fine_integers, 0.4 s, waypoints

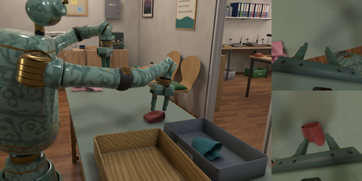R 623 -69 60, -16 0 -99, 97 17 -16, 58. L 420 205 211, 1 0 -100, -50 -87 -1, 60. Base. Camera 163 -1093 469, 30 91 -28, 95 -31 2
62317,-6898,6010,-19392,-23135,1602,5818,41997,20539,21128,-30313,8052,-61,5959,0,0,0

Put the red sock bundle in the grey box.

60618,-7310,8744,-19969,-23840,32,10023,41962,20552,21139,-30308,8047,-63,5959,-3,-11,0
